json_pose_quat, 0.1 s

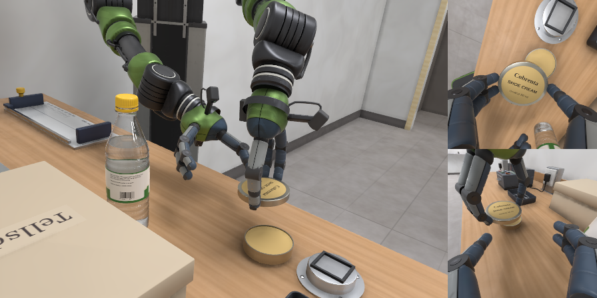R 687 121 83, 90 24 -36, 30 -94 14, 101, tips 0 -60 146, 12 58 147, -12 58 147. L 752 184 89, 2 7 -100, 89 -45 -2, 78, tips 0 49 145, 12 -46 146, -12 -45 146. Camera 1259 49 359, -92 12 -38, 9 99 8
{"right": {"position": [0.687, 0.121, 0.083], "rotation": [0.032, -0.808, -0.166, -0.564], "gripper": 0.101, "thumb": [0.000, -0.060, 0.146], "index": [0.012, 0.058, 0.147], "middle": [-0.012, 0.058, 0.147]}, "left": {"position": [0.752, 0.184, 0.089], "rotation": [0.027, -0.851, -0.524, -0.026], "gripper": 0.078, "thumb": [0.000, 0.049, 0.145], "index": [0.012, -0.046, 0.146], "middle": [-0.012, -0.045, 0.146]}}

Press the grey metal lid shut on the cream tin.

{"right": {"position": [0.699, 0.147, 0.072], "rotation": [0.031, -0.806, -0.170, -0.567], "gripper": 0.102, "index": [0.012, 0.059, 0.147], "middle": [-0.012, 0.059, 0.147]}, "left": {"position": [0.773, 0.147, 0.087], "rotation": [0.045, -0.828, -0.553, -0.084], "gripper": 0.063, "thumb": [0.000, 0.044, 0.145], "index": [0.012, -0.042, 0.146], "middle": [-0.012, -0.043, 0.146]}}
